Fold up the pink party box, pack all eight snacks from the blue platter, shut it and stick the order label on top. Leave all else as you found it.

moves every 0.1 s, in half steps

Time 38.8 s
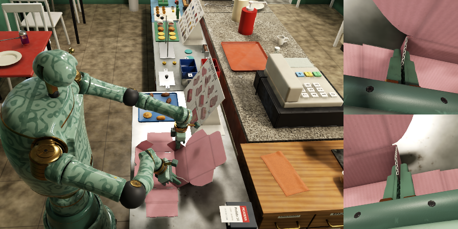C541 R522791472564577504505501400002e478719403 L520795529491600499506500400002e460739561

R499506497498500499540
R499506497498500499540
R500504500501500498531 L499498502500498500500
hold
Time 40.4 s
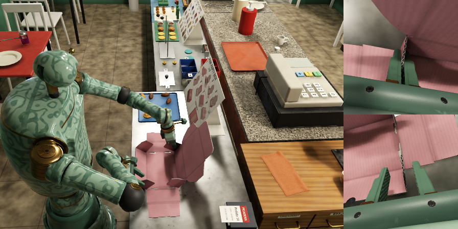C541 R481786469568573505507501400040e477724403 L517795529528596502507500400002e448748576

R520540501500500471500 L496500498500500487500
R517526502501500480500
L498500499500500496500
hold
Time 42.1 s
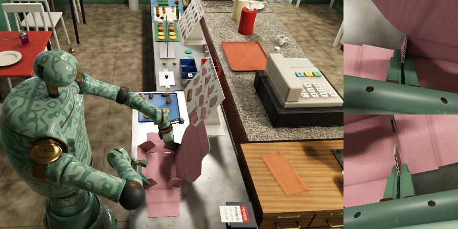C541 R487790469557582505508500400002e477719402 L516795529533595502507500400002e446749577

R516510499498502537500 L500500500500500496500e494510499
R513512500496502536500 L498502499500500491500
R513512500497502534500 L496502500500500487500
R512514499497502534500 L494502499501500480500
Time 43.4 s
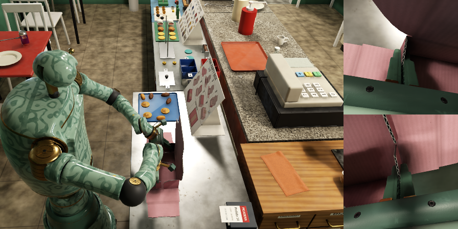C541 R493794470502600501507501400002e478714402 L513796529569572505507500400002e432758584

R501508498500500500526
hold
hold
L500506500500500496500
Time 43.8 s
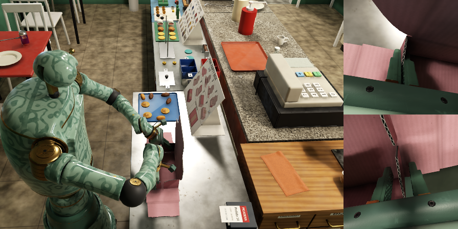C541 R493795469501600501507501400028e478715402 L513796529569572504506500400002e432758585

R500492500502500496500
R506462496513500491500
R516430490525498485491
R525434472531496486500
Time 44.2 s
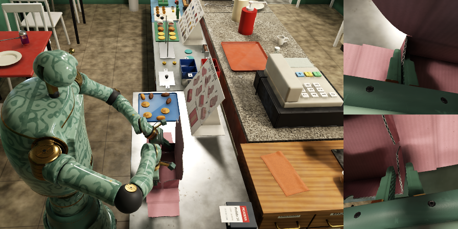C541 R494787468508599511508510401019e476712394 L513796529569572505506500400002e432758584

R532458456533496487490
R541476442535496488500
R545484435535494488492
R541492429535494492500 L500506500497498496500
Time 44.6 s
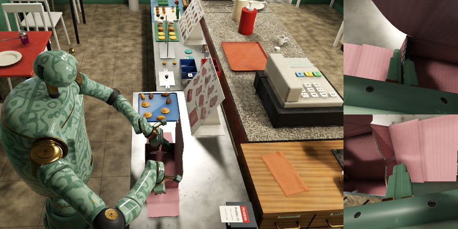C541 R503780457515592536513534407000e463714373 L513796529569572505506500400002e432757585

R538500425533494496500 L499506502494498495500
R535508419531496500500 L499506502489500495500
R527516417530496503500 L500506504487500496500
R522528417527494504500 L500506504485500495500
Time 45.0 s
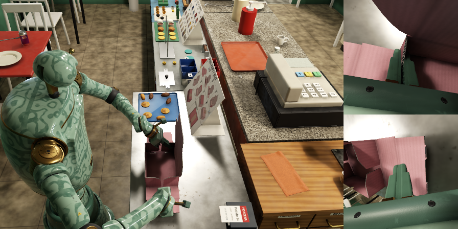C541 R511782437513580559516557419000e450717362 L513796530570572499506492401002e431757587

R520538427524494505500 L500506504485498495500
R511556463515496505500 L500506504487498496500
R504568506508498502500 L500506504489498495500
R498552550 L499506502493498497500
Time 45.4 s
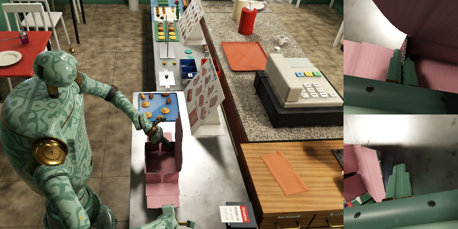C541 R513793431509574567516565426000e448725363 L513796530570571493506484401002e428756590

R495522575503500499500
R497490567504498495500 L501506498508498497500
R498470546505498494500 L500506496517498497500
R498460537506500492500 L501506494520500496500
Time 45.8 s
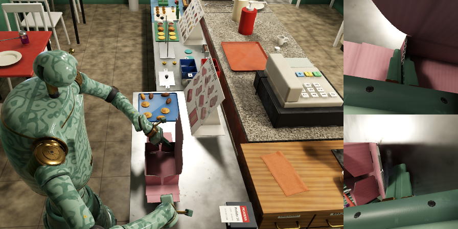C541 R512792445510571570519568429000e451728366 L513796530570572499507492401002e430756588

R498460537506500492526 L501506494520500496500
R501464540504498491500
R502470543503498490540 L501506498508500497500
R503476548502500487529
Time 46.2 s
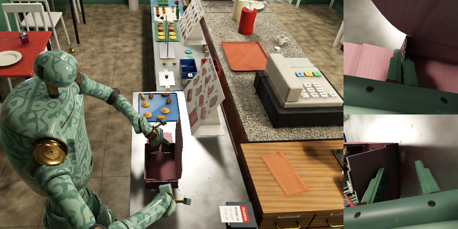C541 R512785454515568572524568431055e452726367 L513796529569572503506499400002e432757585

R507482550502500487527
R505490549502500487500
R505496549502500487507e520500518
R503498548496502489500 L501506503502498496500
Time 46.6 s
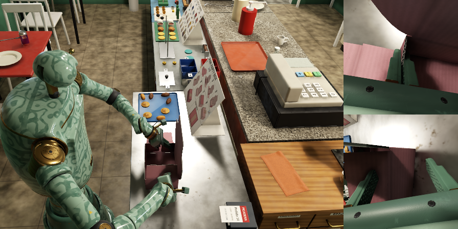C541 R514783464522566572531565431082e456727370 L513796529569572504506499400002e432757585

R502500547494502490500
R500506547489504490500
R495514542484508492491
R494518535481510493500
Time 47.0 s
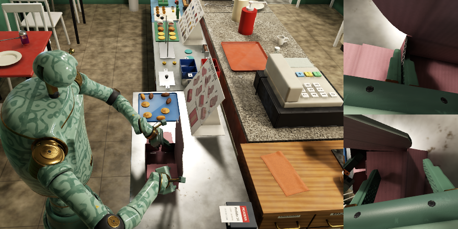C541 R513784474529570565532557424073e462726376 L513796529569572505507501400002e432758584

R496520522478510494492
R497522512477510493500
R496522505475512492493
R496522500475512492500
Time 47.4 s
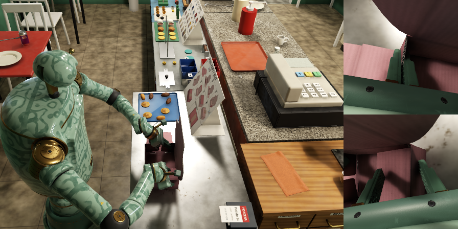C541 R512788476537577552528544415059e465729382 L513795529569572505507501400002e432757584

R495522496477512493491
R496520494477512493500
R494522495476514495490
R495520491475514497500
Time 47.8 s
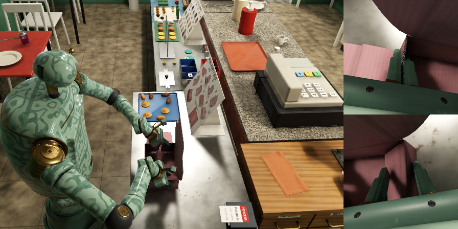C541 R511792475547583531520525405041e468731387 L512796529569572505507501400002e432757584

R495522493476512499492
R496520489475514501494
R495522491475514501500
R500520487478512500500
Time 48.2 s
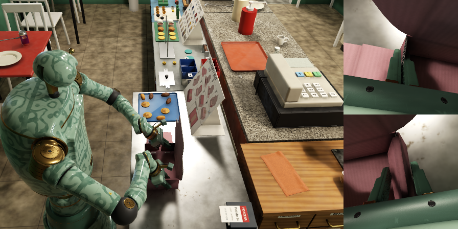C541 R511796473550586511511507401035e471733395 L512796529569572505507501400002e432758584

R501518485480510499500
R500510491488506501500
R500508491495502502464
R501506485
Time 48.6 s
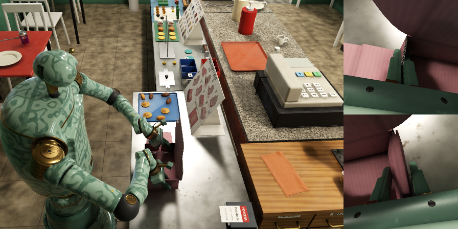C541 R510797472550586505507502400025e472733399 L512796529569572504506500400002e432758584

R501504479
hold
R502508487
hold
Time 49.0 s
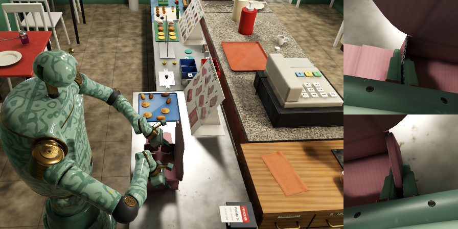C541 R511796470550586505507501400009e472732397 L512795528569572504506500400002e432757584

hold
hold
hold
R500512500499502502505 L503508504500484496500
R500520504 L503506504500472496500
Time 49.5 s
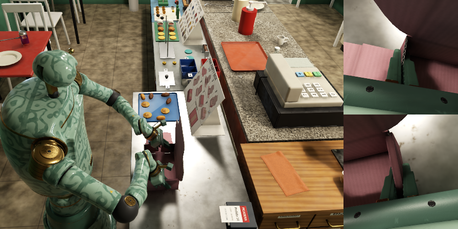C541 R511796470551586504507501400009e472732398 L512795528569572507509500400002e433758583

R500532504 L503508504498478495500
R499544502 L505508504499492493534
R499542502
hold
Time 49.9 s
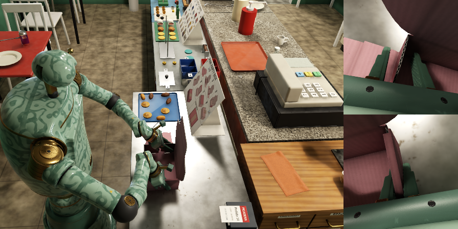C541 R510798470549587504507500400010e472733398 L512795528569572513518501402036e433761579

L504506502
L504504502499500497500
L505494504499506502500
R501530503499502497490 L506482505499512506500
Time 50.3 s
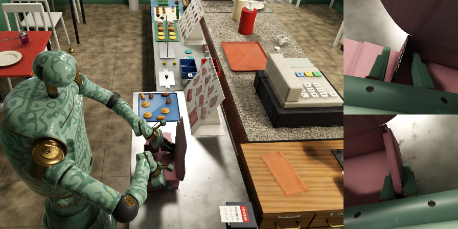C541 R510799470549587504507500400009e472734398 L512795528568573512517500401036e433760580

L506472505498516508500
R501530503501502498514 L501468503499516511500
R501530503501502498507 L472456502495514520500
R504528502500502496500 L448444502490510526500
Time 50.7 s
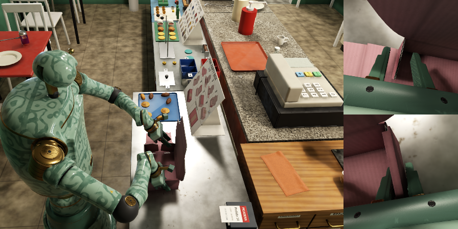C541 R510799470546589505508501400016e472733398 L508786529559581501505498400036e435755585

L459462502493506519500
L487488500
hold
hold
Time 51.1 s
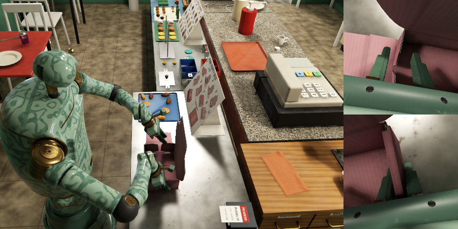C541 R510800470545589505508501400016e472733398 L504782529555584498503496400036e435753587

hold
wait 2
L504502502
L505504503
hold
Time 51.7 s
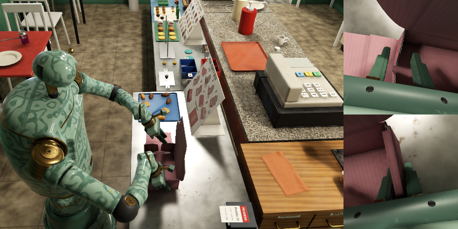C541 R510799470545589505508501400016e472733398 L505782529555584499504496400036e435753587

hold
hold
R506504501
R506490501499502488493 L503502504497500501490
R506488501499502488500 L500498518488506507500
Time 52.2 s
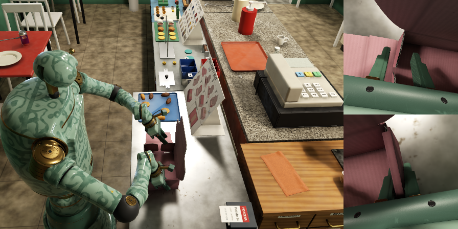C541 R510799471547588504508501400010e472733398 L505783529554584498504495400026e435753588

R503492499500502491495 L493494532477512516490
L493492541473514518500
L495494542473514520492
L495494547472514522500
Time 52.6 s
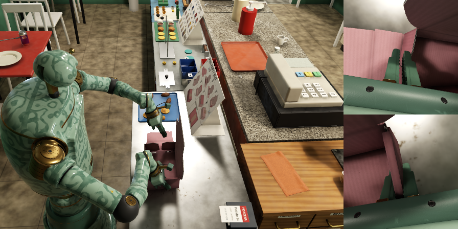C541 R511798471550587504507501400009e472733398 L504782537542588477496477403007e429747598

L495492553472512522493
L496496563473510520500
R500500500504500500500 L500502569473508518500e476488522
R501500498509500500500 L503510577472508516500
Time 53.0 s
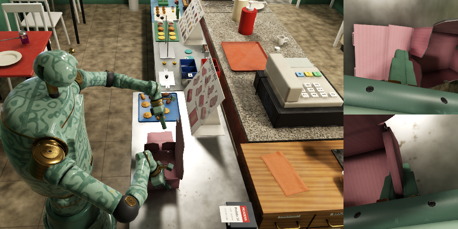C541 R511798470550587505507502400009e471733398 L503781550527586456494456411000e424742605

R501498498513500500500 L507520583472508511500
R499500497515500501500 L510528585473506509500
R497500496515500501500 L509538573477504507500
R499500497513500500500 L507556537485504504500
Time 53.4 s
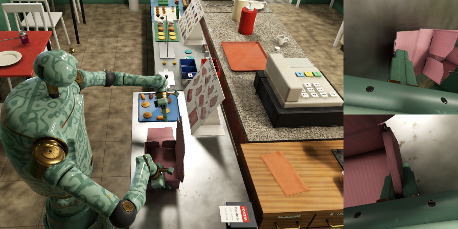C541 R511798470549586514507512401009e469734393 L505787568518576438494438422000e423742605

R499500497511500501500 L505570494493502501500
R500500500507500499500 L504552451497500501500
R500500500503500499500 L502524426498500499500
R500500500492500498500 L501492434495500496500
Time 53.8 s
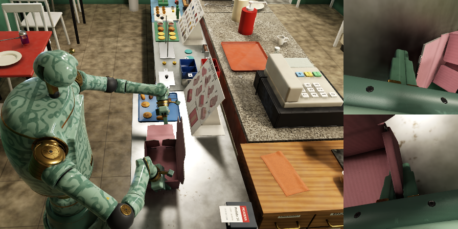C541 R511798470549585518507517402009e468734391 L506797560517573434493434425000e425749599

R499500502483500498500 L499470455495500493500
R500500504479500497500 L499460464495502491500
R500500504481500498500 L502460463495502491526
R499500502487500498500 L503464461496502489500
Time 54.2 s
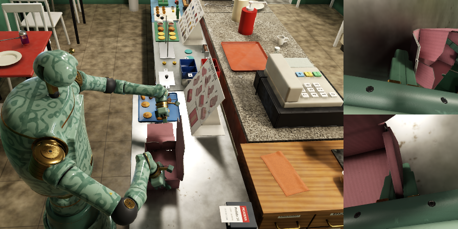C541 R511798470550586508507505400009e471734397 L506791552520570432489432427000e424749599

R499500502492500498500 L505468458498500490540
L506476454499500488528
R500500500497500501500 L510480452500500487534
L510488452500500487500
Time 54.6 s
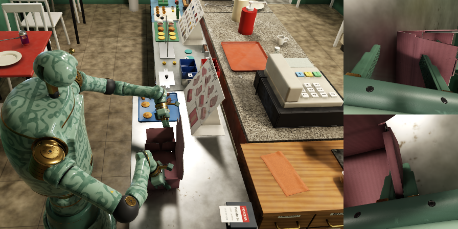C541 R511798471550587504507501400009e472733398 L508785542527568431483433428076e424751598

L509494449500500487507
L507498452503498488500
L506500452507496490500
R497500501498500499500 L502506454511496492500
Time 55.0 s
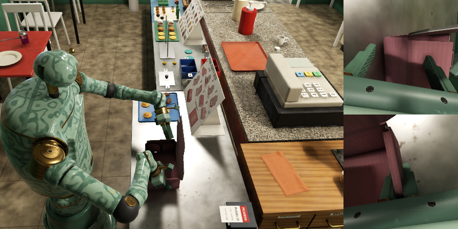C541 R511798470550587504507501400009e472733398 L511784532534567434478437425083e425754594

L498512457515494496491
L497516465520490496500
L496520476522490495482
L494522486523488493500
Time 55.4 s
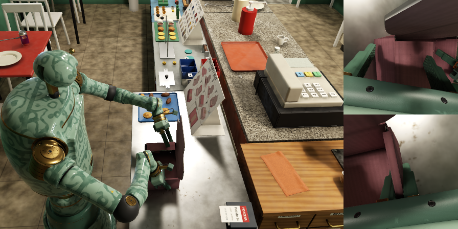C541 R511798470549587503507500400009e472733398 L511787525539573444480447418083e427756591

L495522493523488493475
L496520500522488495500
L494522504524488496491
L494524508526486497500
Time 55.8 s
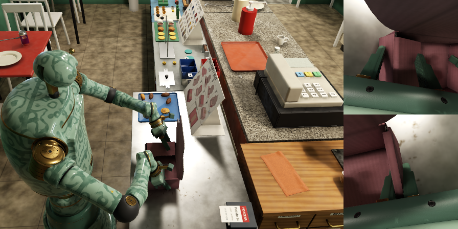C541 R510798470548588503507500400009e472733399 L510791524547580463487464408050e428758588

L492526507527486500489
L494522508526486501500
L494520508523488502493
L496518509523486502494
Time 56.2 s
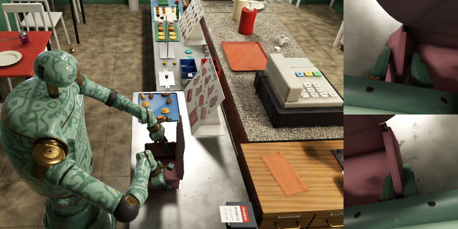C541 R511798471549587504507500400009e472733398 L509795525550584481496480402034e430760584

L496518509525486503500
L496518513523488502500
L498518514518490500500
L497512510511494501500
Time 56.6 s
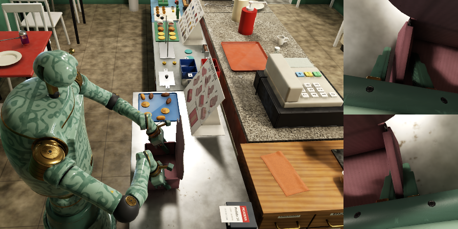C541 R511798471549587504507501400009e472733398 L508799527550586501505498400034e432761579

L499504506506498501466
L499500511502500501500
L498498519
R502498496
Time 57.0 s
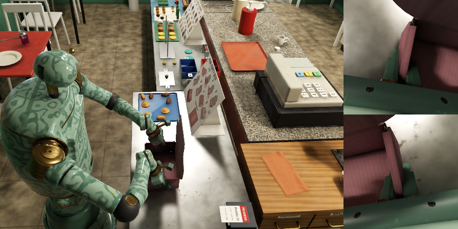C541 R510798471549587504507500400009e472733399 L508798529550586503507500400009e432761579

L500500509
hold
hold
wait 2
L501506503498500499505
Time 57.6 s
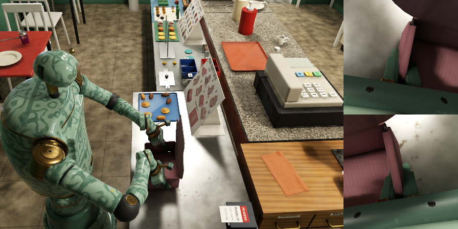C541 R510798471549587504507500400009e472733399 L508799529550587504507501400009e432761579

L501512498
L501526498
L501538498
L498536499500500500500
